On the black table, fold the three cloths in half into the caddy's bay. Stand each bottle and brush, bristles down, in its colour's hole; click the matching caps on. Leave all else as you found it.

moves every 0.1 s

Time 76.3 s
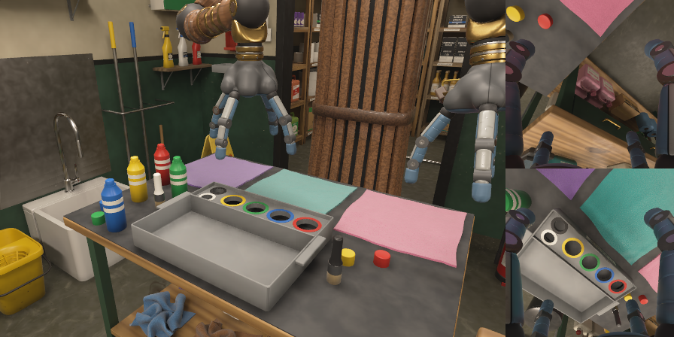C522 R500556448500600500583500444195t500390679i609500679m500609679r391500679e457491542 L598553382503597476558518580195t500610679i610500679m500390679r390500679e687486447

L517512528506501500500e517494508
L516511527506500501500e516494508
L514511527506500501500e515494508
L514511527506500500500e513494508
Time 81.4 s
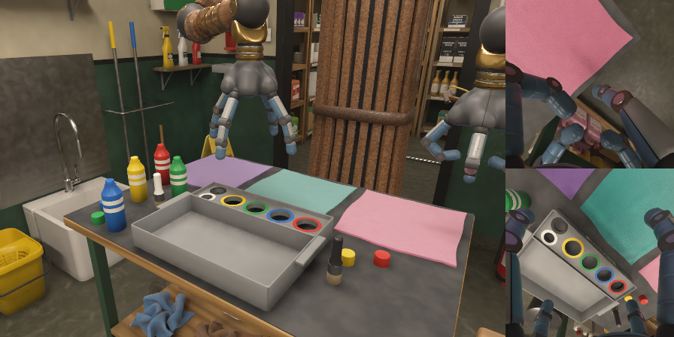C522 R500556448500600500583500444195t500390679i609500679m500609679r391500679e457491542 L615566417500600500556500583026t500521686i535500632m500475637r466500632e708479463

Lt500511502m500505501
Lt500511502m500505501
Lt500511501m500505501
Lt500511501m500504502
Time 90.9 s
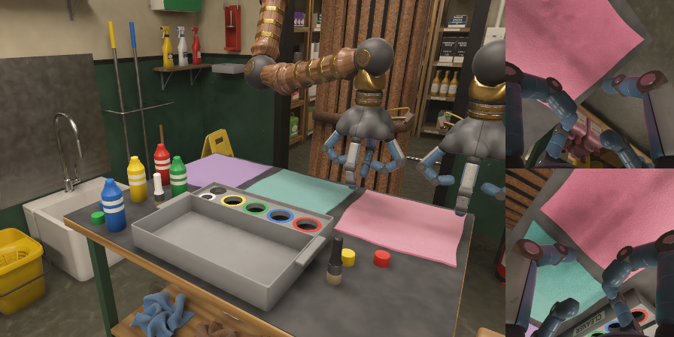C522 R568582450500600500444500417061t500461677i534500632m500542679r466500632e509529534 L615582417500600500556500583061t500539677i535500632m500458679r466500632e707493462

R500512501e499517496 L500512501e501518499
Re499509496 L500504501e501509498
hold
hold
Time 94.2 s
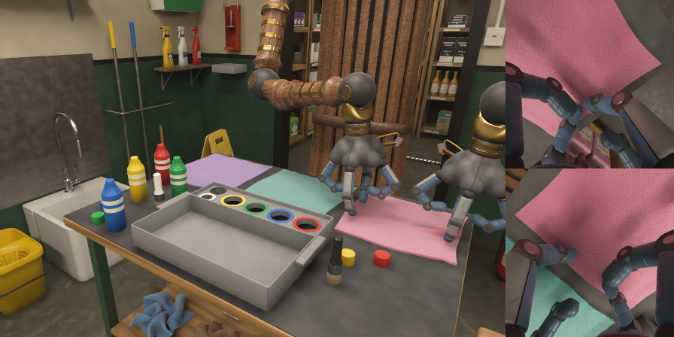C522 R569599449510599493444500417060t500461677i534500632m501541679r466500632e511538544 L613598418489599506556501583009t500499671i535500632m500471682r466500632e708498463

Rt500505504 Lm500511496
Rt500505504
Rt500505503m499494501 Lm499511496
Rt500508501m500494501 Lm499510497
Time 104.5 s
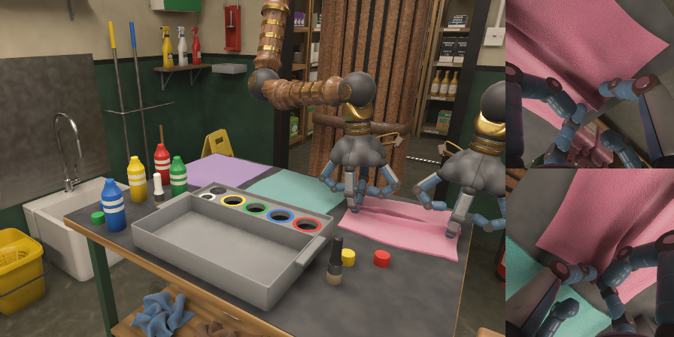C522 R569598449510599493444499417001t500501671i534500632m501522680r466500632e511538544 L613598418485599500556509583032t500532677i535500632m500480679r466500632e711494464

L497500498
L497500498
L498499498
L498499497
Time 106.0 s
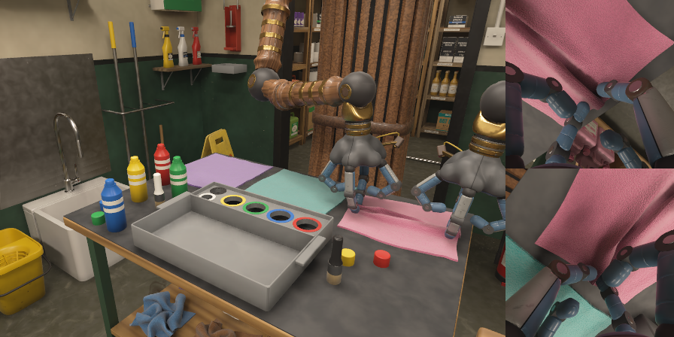C522 R569598449510599493444499417001t500501671i534500632m501522681r466500632e511538544 L612598416485599500556509583021t500528681i535500632m500488677r466500632e710494461

Lt500492501m500510495
Lt500489498m500510495
Lt500485496m500509495
Lt500483494
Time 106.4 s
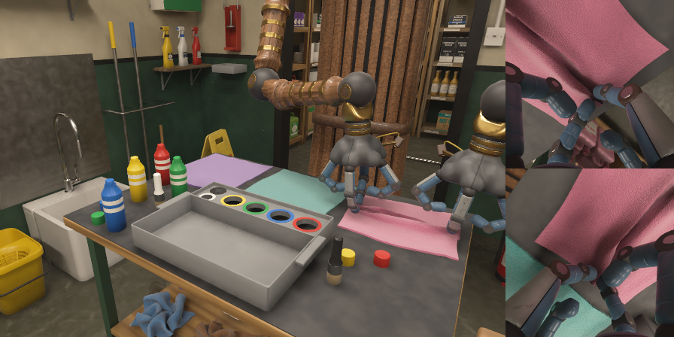C522 R569598449510599493444499417001t500501671i534500632m501522680r466500632e511538544 L612598416485599500556508583001t500519681i535500632m500499671r466500632e710495461

L499501501t500484493
hold
hold
hold
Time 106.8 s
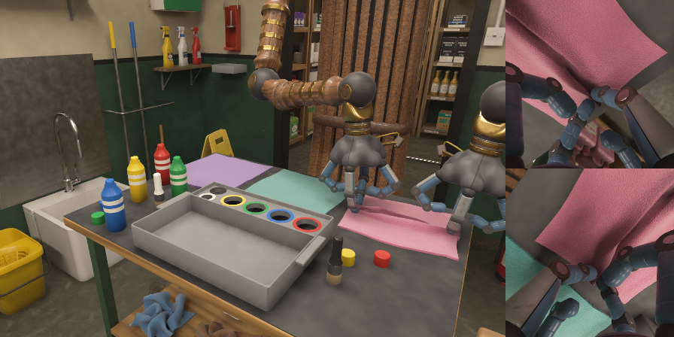C522 R569598449510599493444499417001t500501671i534500632m501522681r466500632e511538544 L612598416485599500556508583000t500517681i535500632m500497672r466500632e710495461

R500499502 L499499500500500500500t500487494
R500496502 L499496500
R500493501 L499493501501500499500t500488494
R500489500 L500490502
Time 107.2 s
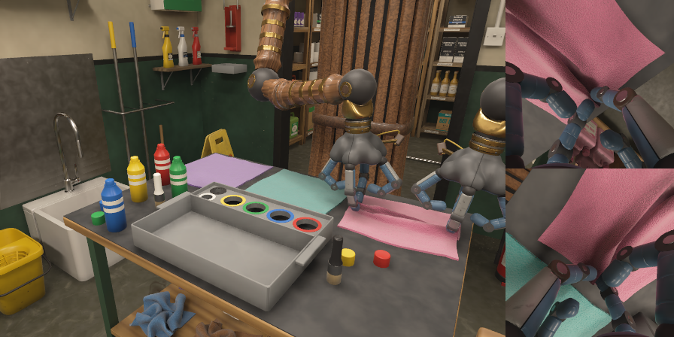C522 R569596449510599493444500417001t500501671i534500632m501522680r466500632e511538544 L612596416486599502556507583000t500516682i535500632m500497673r466500632e709494460

R499488500m499488495 L500489502501500499500
R499489501 L501489502502500499500
R499489501e495497494 L500488502502500498500
R499488500m499487494e494496493 L500488501502500498500
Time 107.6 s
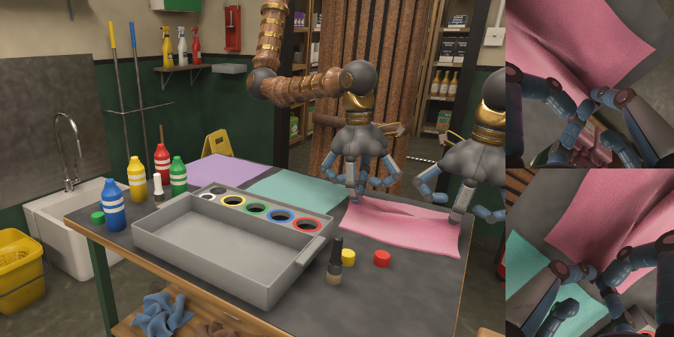C522 R569591448510599493444500417001t500501672i534500632m501521681r466500632e510537542 L612591416488599504556503583000t500516682i535500632m500497672r466500632e710492458

R498489500e496497494 L500489501502500499500
R499489500e497497494 L500490502502500499500
R499491500e497497495 L500491502
R499493500e498498496 L500493501501500499500
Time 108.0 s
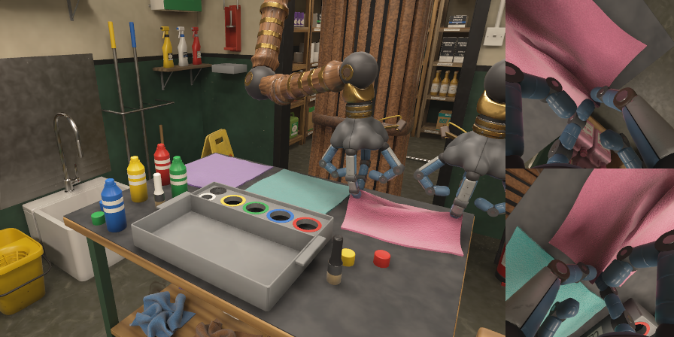C522 R568587448510599493444500417001t500501672i534500632m501521681r466500632e509536541 L612587417490599506556501583000t500516682i535500632m500497672r466500632e710490456

Re499499497
hold
R500499502
hold
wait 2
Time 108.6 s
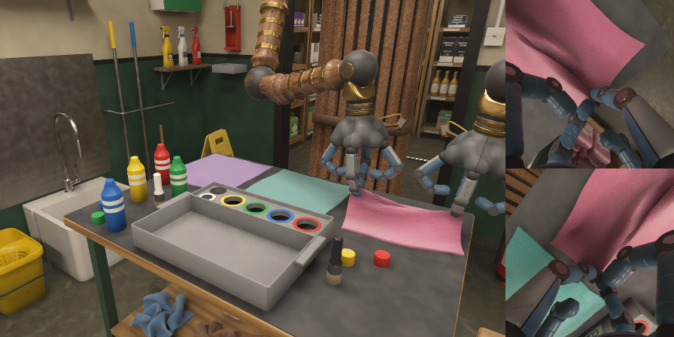C522 R568587448510599493444500417001t500501672i534500632m501521681r466500632e509536540 L612587416490599507556500583000t500516682i535500632m500497672r466500632e709489456

R500495502 L500494501
R500490502 L500489501
R500484502 L499484501
R501480502 L499480500
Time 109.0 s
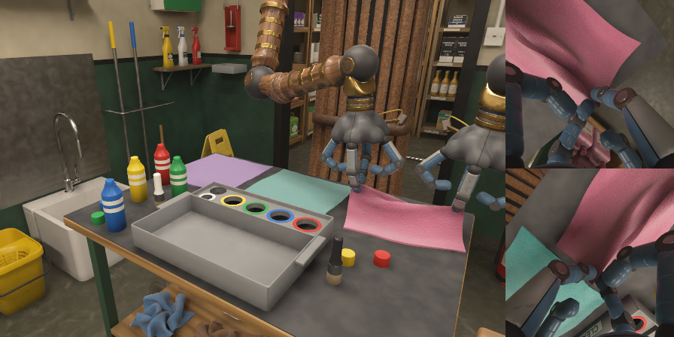C522 R569583448510599493444500417001t500501672i534500632m501521681r466500632e508536540 L612583416490599507556500583000t500516682i535500632m500497672r466500632e710488455

R501478503 L499477500
R501478503e495495491 L499477500
R499479503e494495491 L498478500
R497479503e495495492 L496478501
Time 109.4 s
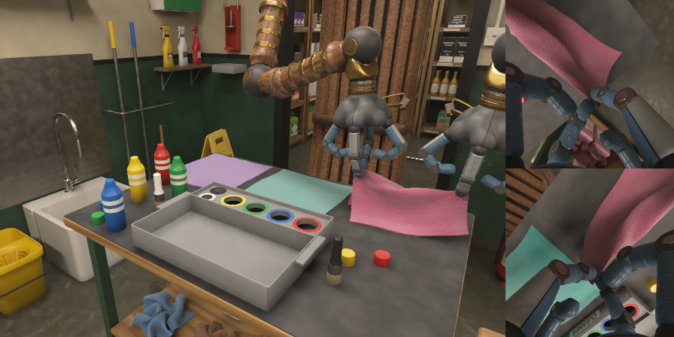C522 R569573449510599493444500417001t500501672i534500632m501521681r466500632e507535537 L612573416490599507556500583000t500516682i535500632m500497672r466500632e712484453

R495480505e495496494 L494479502
R491480506 L490480503
R484482507 L482482506
R477484509 L475484508
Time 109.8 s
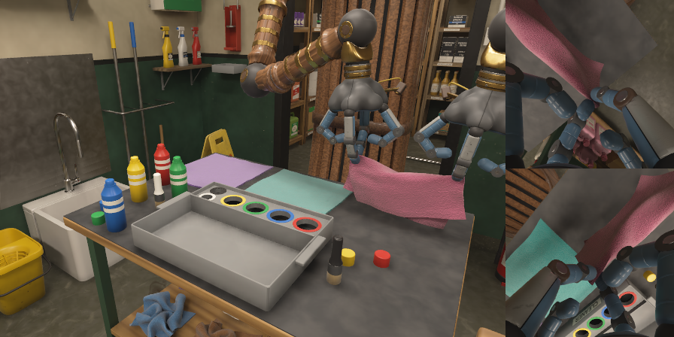C522 R565565451510599493444500417001t500501672i534500632m501521681r466500632e505534537 L607565417490599507556500583000t500516682i535500632m500497672r466500632e710482450

R472489510 L471489510e481503480
R470494511 L470493510
R469496512 L469495511
R469495511e492502515 L469495512
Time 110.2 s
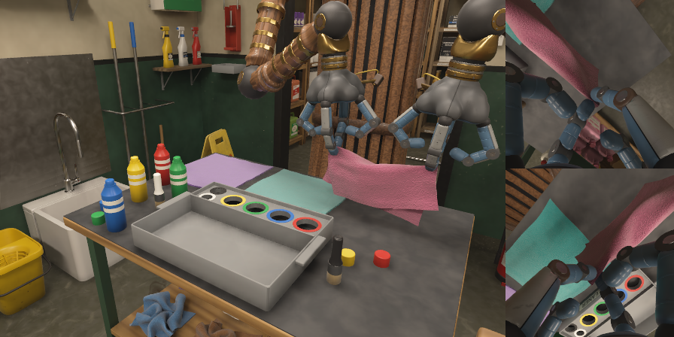C522 R552561455510599493444500417001t500501672i534500632m501521681r466500632e503536544 L594561420490599507556500583000t500516682i535500632m500497672r466500632e701484442

R469496511e484499512 L469495512
R469496511e477496510 L469495511
R469496511e475495510 L469496511
R468496511e476495510 L469496511
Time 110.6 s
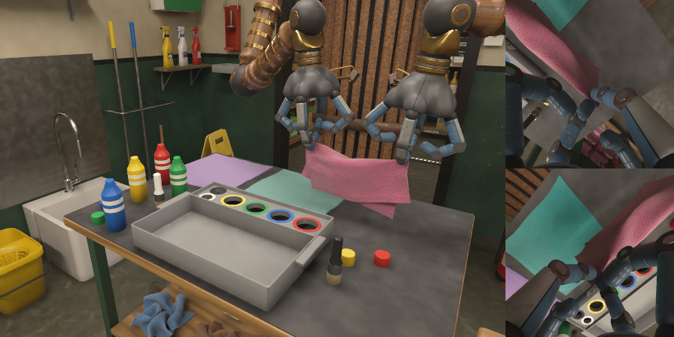C522 R538560459510599493444499417001t500501672i534500632m501521681r466500632e495536551 L580560425490599507556500583000t500516682i535500632m500497672r466500632e690488435

R469496512e478495511 L469495511
R469495511e478494511 L469495512
R469495511e470490510 L469495512
R469496511e461484510 L470496511
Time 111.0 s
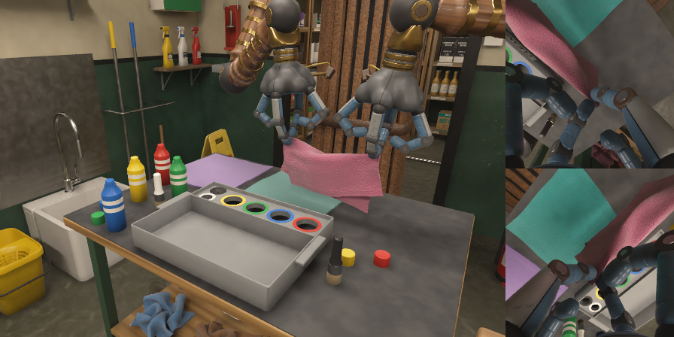C522 R525558463510599493444499417001t500501672i534500632m501521681r466500632e485533556 L566558429490599507556500583000t500516682i535500632m500497672r466500632e677492428

R469496510e456479510 L469496510
R468496509e455475509 L468495509
R469496506e455472508 L469496506
R470497503e457470505 L471497502
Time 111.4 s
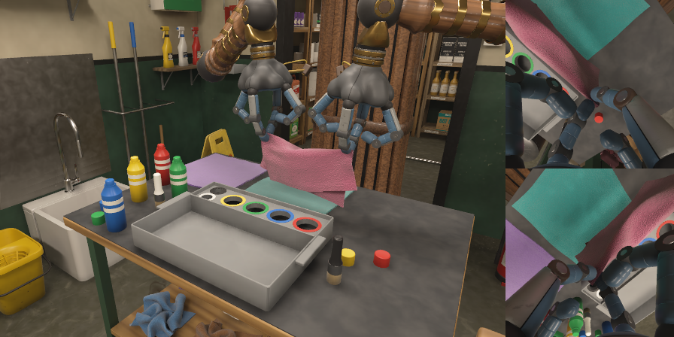C522 R511557466509599493444499417001t500501672i534500632m501521681r466500632e465523561 L553556432490599507556500583000t500516682i535500632m500497672r466500632e663494424

R472498499e463471502 L472498499
R473498495e469472500 L474498495
R475498492e474474497 L475498492
R477499490e482481496 L477499491
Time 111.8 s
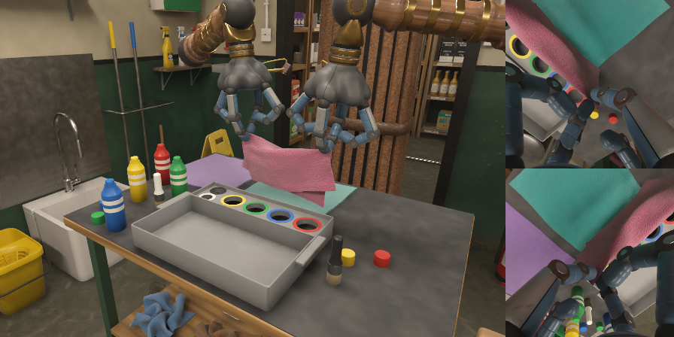C522 R499556464510599493444500417001t500501672i534500632m501521681r466500632e451511561 L541556430490599507556500583000t500516682i535500632m500497672r466500632e651493420

R481499492e491490497 L482499492
R487499494e496495498 L487499495
R494499498 L494499498
L499499500
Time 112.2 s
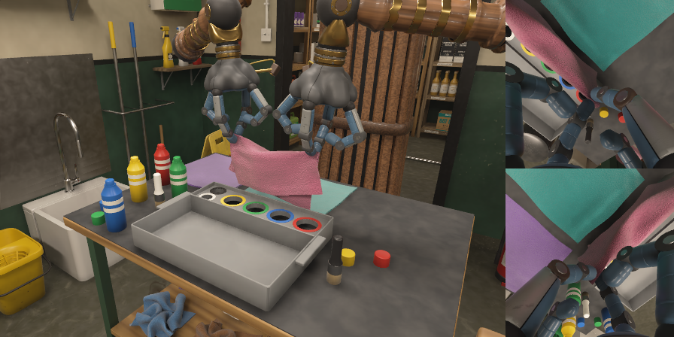C522 R492556461510599493444500417001t500501672i534500632m501521681r466500632e448508561 L534556427490599507556500583000t500516682i535500632m500497672r466500632e645493418

hold
hold
hold
hold
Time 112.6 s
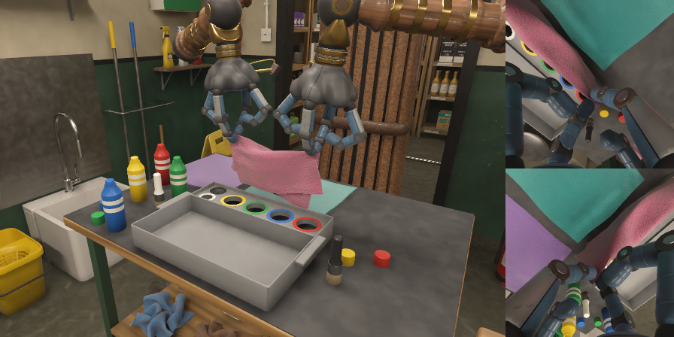C522 R492556461510599493444500417001t500501672i534500632m501521681r466500632e449508561 L534556427490599507556500583000t500516682i535500632m500497672r466500632e645493418

hold
R501499500 L501500500
hold
hold
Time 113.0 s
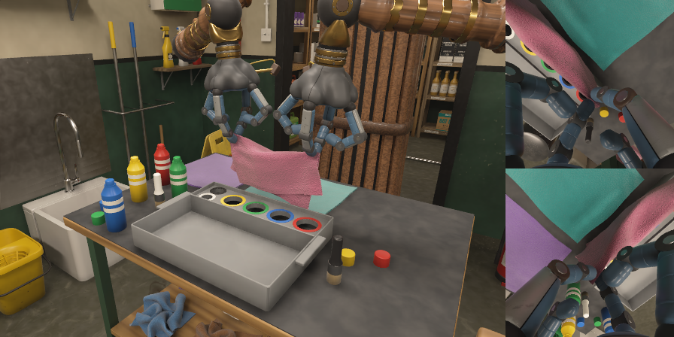C522 R493556461510599493444500417001t500501672i534500632m501521681r466500632e449508561 L534556426490599507556500583000t500516682i535500632m500497672r466500632e646493418

hold
hold
hold
hold
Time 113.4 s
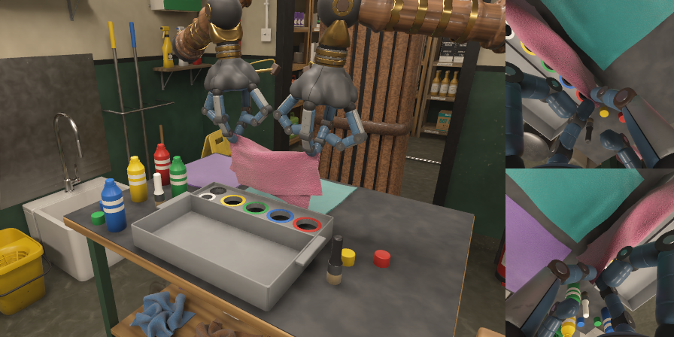C522 R493556461510599493444500417001t500501672i534500632m501521681r466500632e449508561 L534556426490599507556500583000t500516682i535500632m500497672r466500632e646493418

hold
L501499501
hold
hold
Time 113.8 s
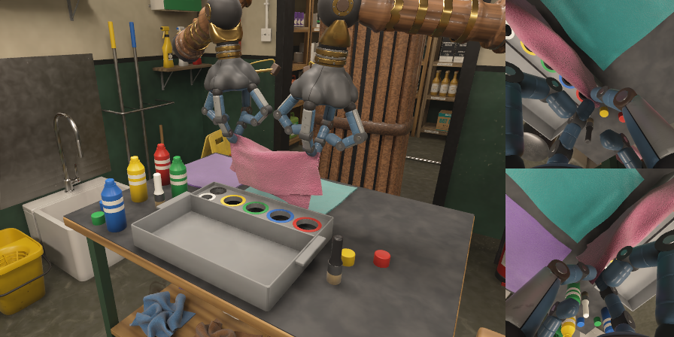C522 R493556461510599493444500417001t500501672i534500632m501521681r466500632e449508561 L535556426490599507556500583000t500516682i535500632m500497672r466500632e646493418

hold
R500496499 L500495499
R500491497 L500491497
R500486495 L499487495
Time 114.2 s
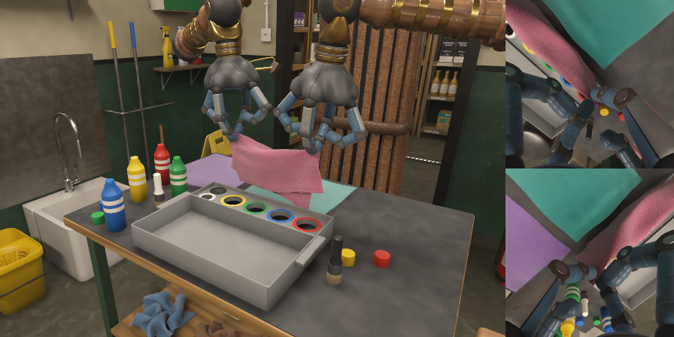C522 R492554460510599493444500417001t500501672i534500632m501521681r466500632e448507559 L534554426490599507556500583000t500516682i535500632m500497672r466500632e645492418

R499484493 L499484493
R496484489 L496484489
R493487486 L493487486
R488491480 L488491480e486488491
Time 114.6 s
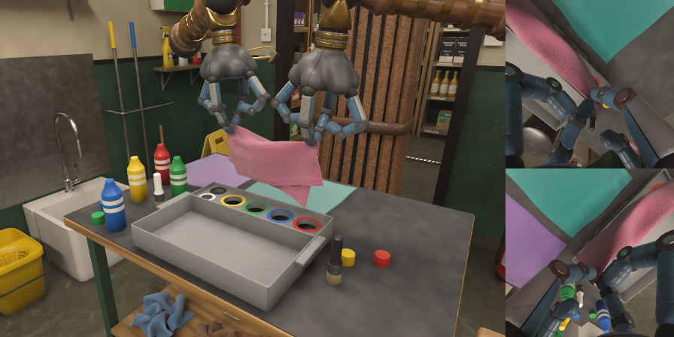C522 R491548455510599493444500417001t500501672i534500632m501521681r466500632e447504554 L532548421490599507556500583000t500516682i535500632m500497672r466500632e643489416

R484495476e495487481 L484495476e482487491
R482498474e496486481 L482497474
R481499474e498487481 L482498474
R482499475e498488481 L482499474
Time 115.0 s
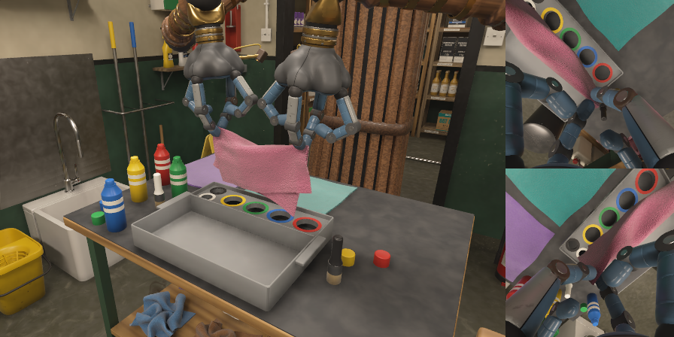C522 R483547443510599494444501417001t500501672i534500632m501521681r466500632e445498545 L525547409490599507556499583000t500516682i535500632m500497672r466500632e636483412

R482498474e499488480 L482499475
R482499474e500488479 L483499475
R482499474e501487479 L483498474
R483499475e502487479 L482499474
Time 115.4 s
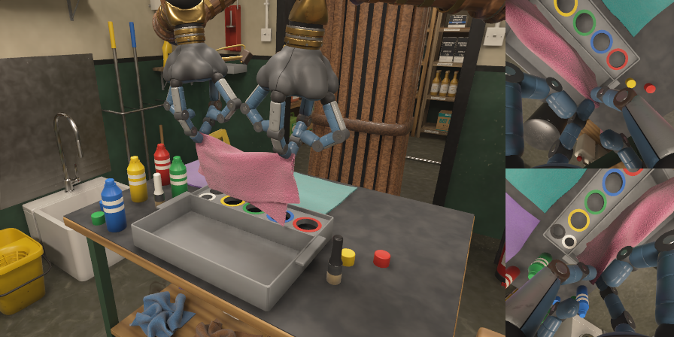C522 R475547431510599494444501417001t500501672i534500632m501521681r466500632e445493537 L517547397490599507556499583000t500516682i535500632m500497672r466500632e627480410

R482498474e503487478 L482499474
R482500474e505488478 L482500474
R482501475e505487478 L483501476
R485502479 L486502480
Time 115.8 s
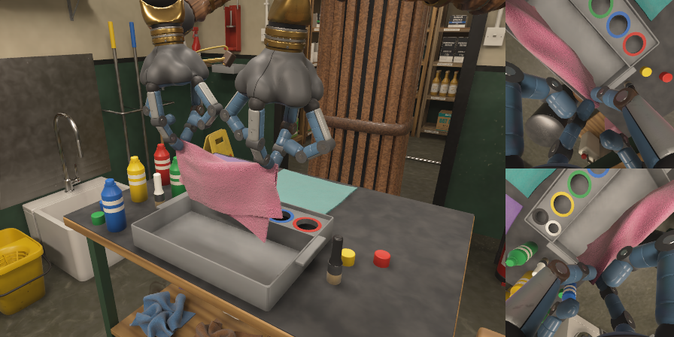C522 R467548419510599494444501417001t500501672i534500632m501521681r466500632e447487527 L509547385490599508556499583000t500516682i535500632m500497672r466500632e616476409

R488503482 L489504483
R489504484 L490504485
R489505485 L490504486
R489506485 L490506486
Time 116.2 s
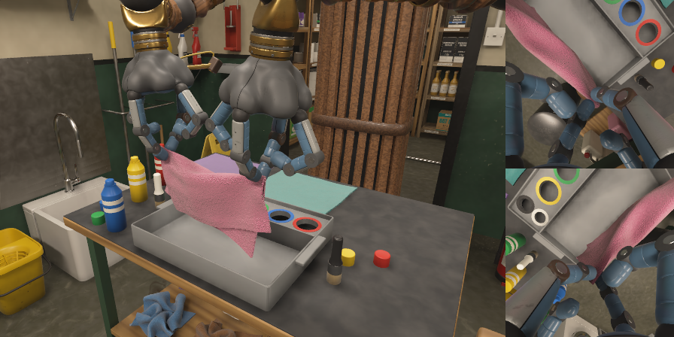C522 R461550411511599494445501417001t500501672i534500632m501521681r466500632e449484520 L504550378490599507556499583000t500516682i535500632m500497672r466500632e609474410

R489507485 L491507487
R491508487 L493508489
R493509490 L494508492
R496510494 L497509495
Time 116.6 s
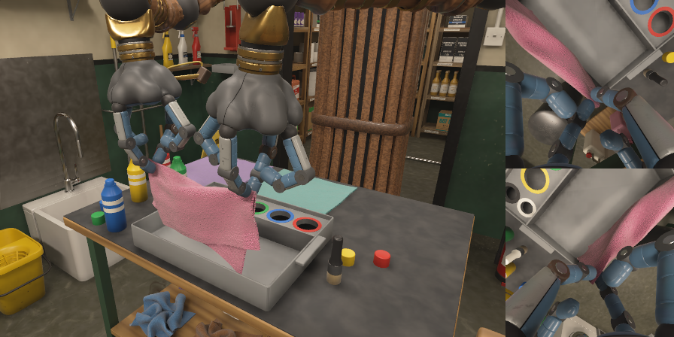C522 R457554405510599494444501417001t500501672i534500632m501521681r466500632e453482515 L500554372490599507556499583000t500516682i535500632m500497672r466500632e602474412

R498511497 L498509498
R499512499e506499493 L500509500
R500511500 L500509501
R500508500 L501508501e491499502
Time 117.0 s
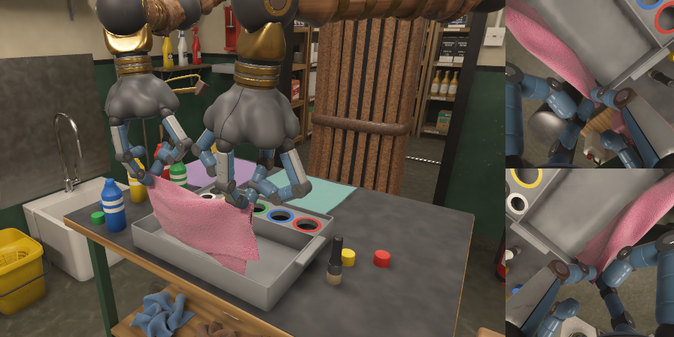C522 R456559403510599493444500417001t500501672i534500632m501521681r466500632e454482513 L499558371490599507556500583000t500516682i535500632m500497672r466500632e600476413

R500506501 L501506502
R500503501
hold
hold
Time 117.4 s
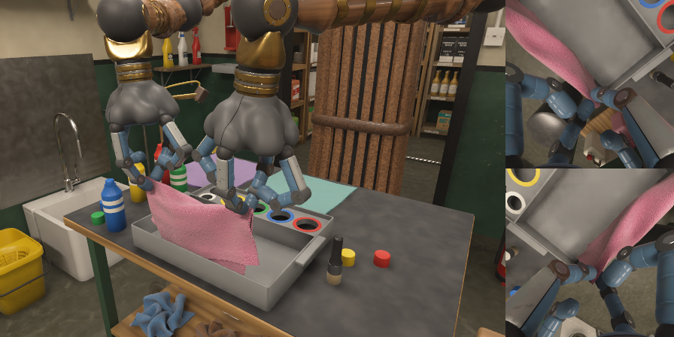C522 R456561403510599493444500417001t500501672i534500632m501521681r466500632e455483513 L499560371490599507556500583000t500516682i535500632m500497672r466500632e600475413

hold
L501499501
hold
R501498502
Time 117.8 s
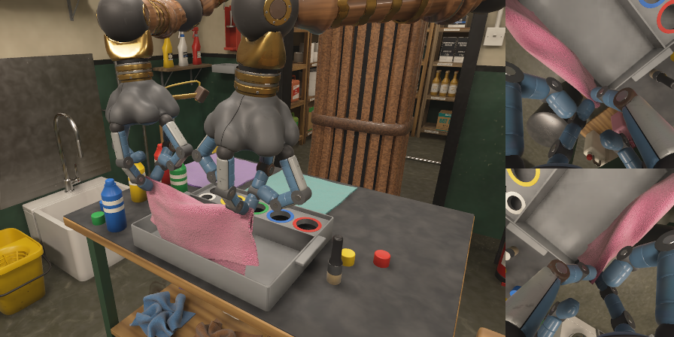C522 R456561403510599493444500417001t500501672i534500632m501521681r466500632e455483513 L499560371490599507556500583000t500516682i535500632m500497672r466500632e600475413

L501498502
hold
hold
hold
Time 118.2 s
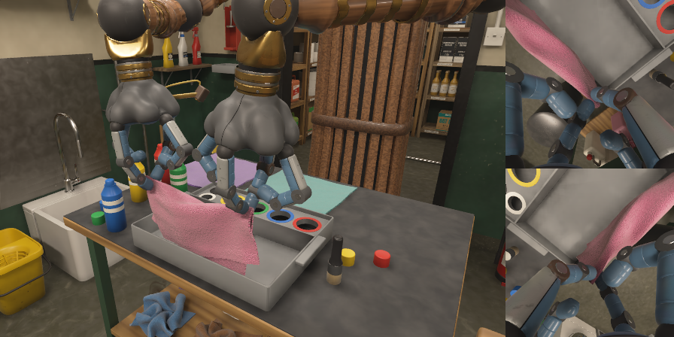C522 R456561403510599493444500417001t500501672i534500632m501521681r466500632e455483513 L499560371490599507556500583000t500516682i535500632m500497672r466500632e600475413

hold
R501499501 L502500502
R501500502 L502502503
R502501502 L503504504
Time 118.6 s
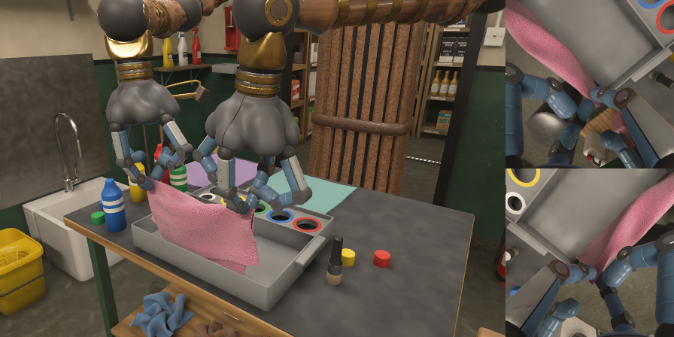C522 R456561403510599493444500417001t500501672i534500632m501521681r466500632e455483513 L500560372490599507556500583000t500516682i535500632m500497672r466500632e600476413

R502502502 L503505505
R502502502 L503506505
R501503503 L503506505
R501503503 L504506505
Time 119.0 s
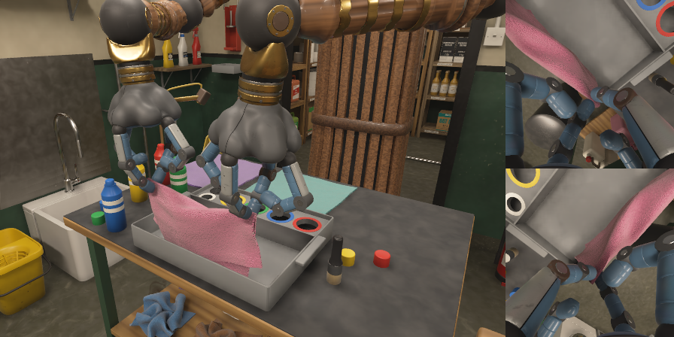C522 R456563404510599493444500417001t500501672i534500632m501521681r466500632e455484513 L500563373490599507556500583000t500516682i535500632m500497672r466500632e602478414

R502502503 L504505505
R502502502 L503505505
R501502502 L503506505
R501502502 L502505505
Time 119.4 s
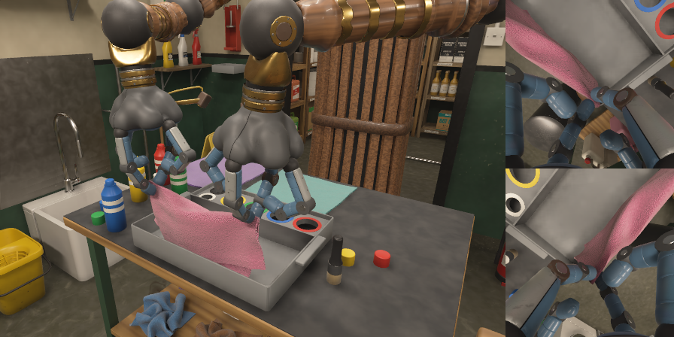C522 R457564404510599493444500417001t500501672i534500632m501521681r466500632e455485514 L502566375490599507556500583000t500516682i535500632m500497672r466500632e603480414

R501501503 L502503504
R501500502
hold
hold
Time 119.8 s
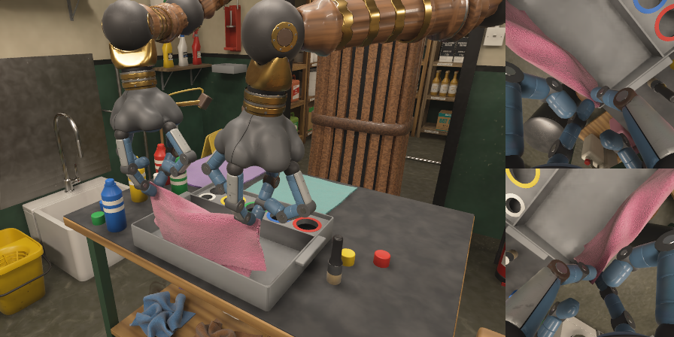C522 R457565404510599493444500417001t500501672i534500632m501521681r466500632e455485514 L502567376490599507556500583000t500516682i535500632m500497672r466500632e604481414

hold
hold
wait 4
R501499502 L501500502
L502502503
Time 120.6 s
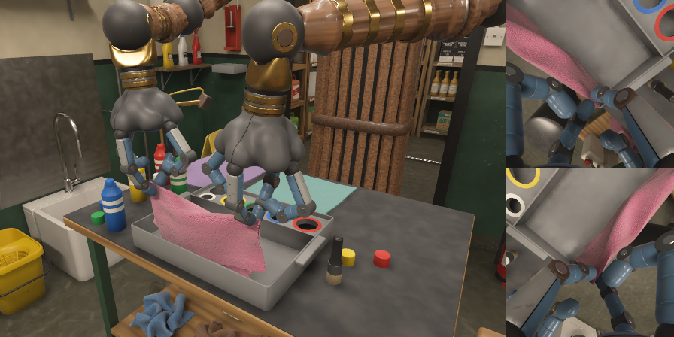C522 R457565404510599493444500417001t500501672i534500632m501521681r466500632e455485514 L502568376490599507556500583000t500516682i535500632m500497672r466500632e604481414

R501500502 L503504505
R502501502 L503504505
L503505504
R501500501 L502506503
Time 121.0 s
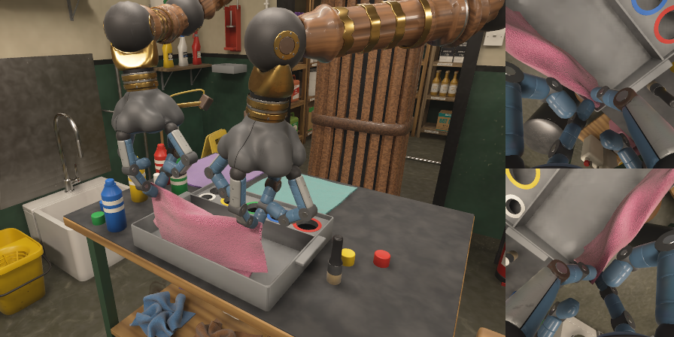C522 R457565405510599493444500417001t500501672i534500632m501521681r466500632e456486514 L503570377490599507556500583000t500516682i535500632m500497672r466500632e605482415

R500500500 L500507501
R500500500 L498506498
R500500500 L497504496
R500500500 L497503496
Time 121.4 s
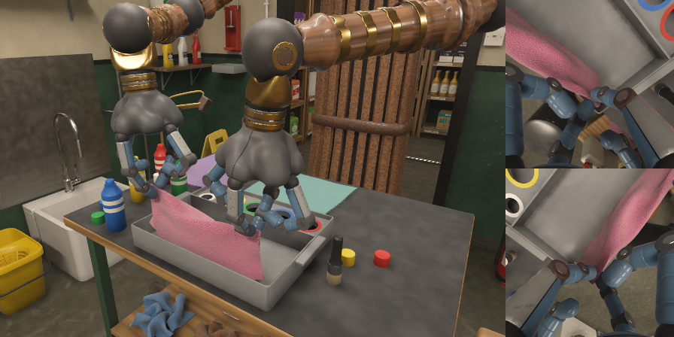C522 R457566404510599493444500417001t500501672i534500632m501521681r466500632e456486514 L502573376490599507556500583000t500516682i535500632m500497672r466500632e603483416

R500500500 L497503496
L497503496
R500500500 L496502495
L496501495
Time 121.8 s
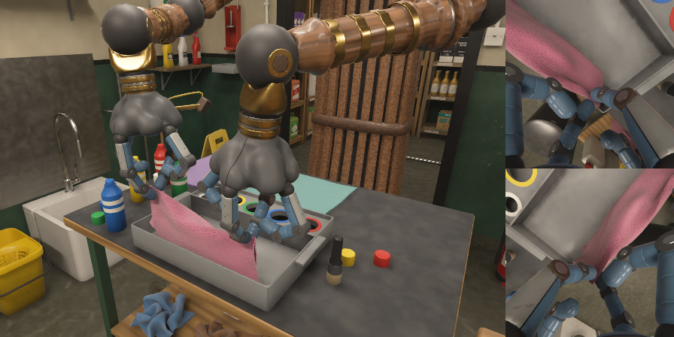C522 R457567404510599493444500417001t500501672i534500632m501521681r466500632e456485513 L500575373490599507556500583000t500516682i535500632m500497672r466500632e598483417

R500500500 L497500495
L497500495
R500499500 L498500496
L499500497
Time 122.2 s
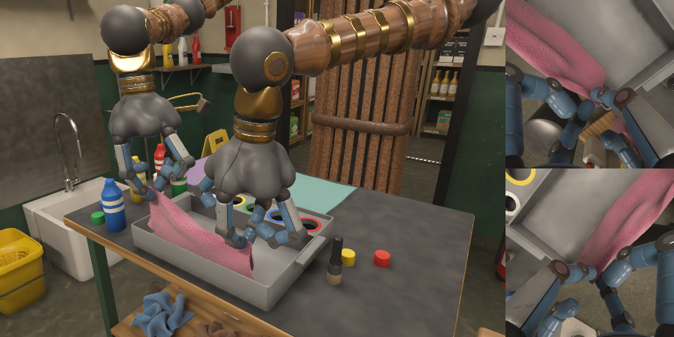C522 R456567403510599493444500417001t500501672i534500632m501521681r466500632e457485512 L499575370490599507556500583000t500516682i535500632m500497672r466500632e594482418

R500499501
hold
hold
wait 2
R502500503 L501500502
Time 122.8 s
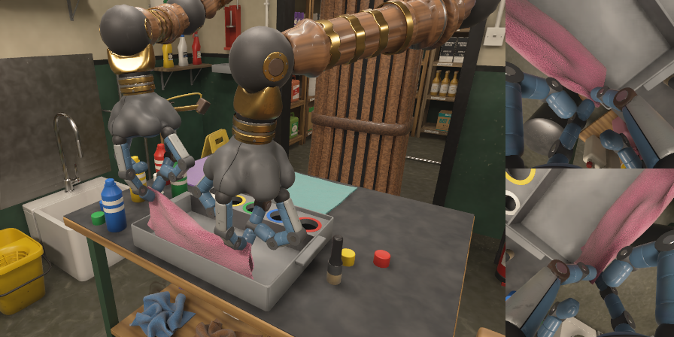C522 R456567403510599493444500417001t500501672i534500632m501521681r466500632e457485512 L498575370490599507556500583000t500516682i535500632m500497672r466500632e594481418

R503502504 L502501503
R504503506 L502502504
R504504507 L503502504
R504505508 L504503505
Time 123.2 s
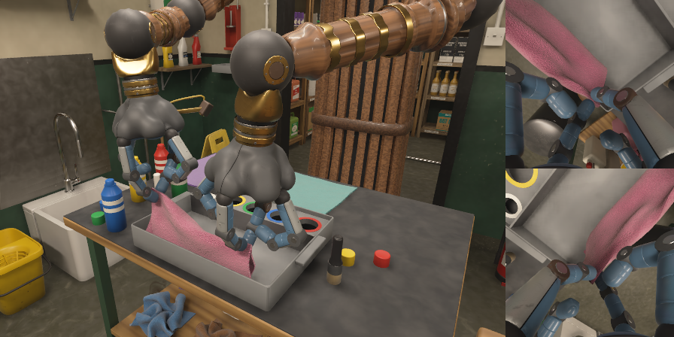C522 R458569405510599493444500417001t500501672i534500632m501521681r466500632e456487514 L499577371490599507556500583000t500516682i535500632m500497672r466500632e595482418

R505505508 L504504505e495499501
R505505508 L503504505
R505505507 L503502504
R505505507 L504503505
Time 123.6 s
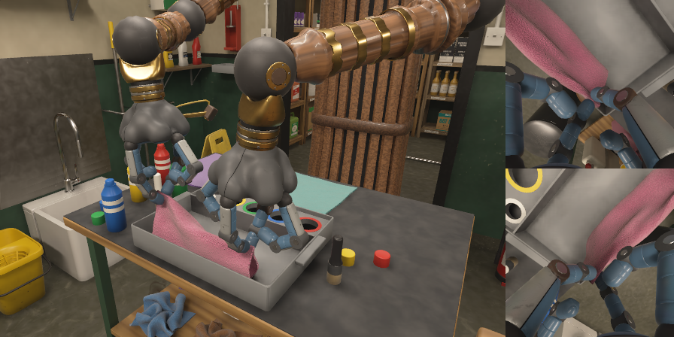C522 R459571408510599493444500417001t500501672i534500632m501521681r466500632e456490517 L500579373490599507556500583000t500516682i535500632m500497672r466500632e596483418

R505504507 L505503505
R505504508e500501501 L504503506
R505504508 L504502506
R505504508 L504502505
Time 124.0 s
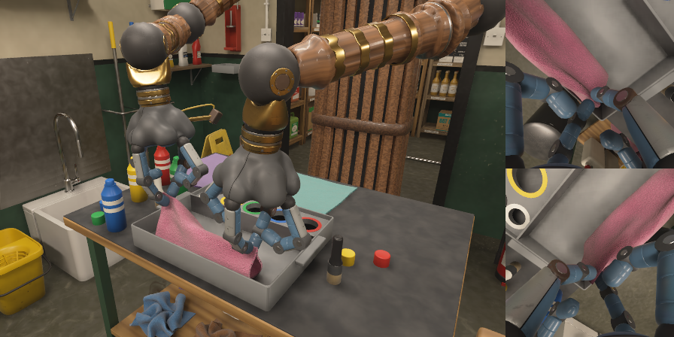C522 R461573411510599493444500417001t500501672i534500632m501521681r466500632e455492520 L501580375490599507556500583000t500516682i535500632m500497672r466500632e599485418

R505505508 L504503505
R505505507 L504503505
R505504507 L504503505
R504503506 L503502505
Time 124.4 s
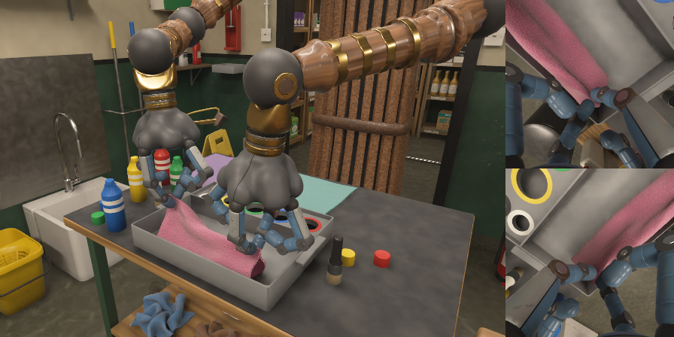C522 R463576413510599493444500417001t500501672i534500632m501521681r466500632e455494523 L503582376490599507556500583000t500516682i535500632m500497672r466500632e601486418

R503502505 L502501505
R502501503
hold
hold
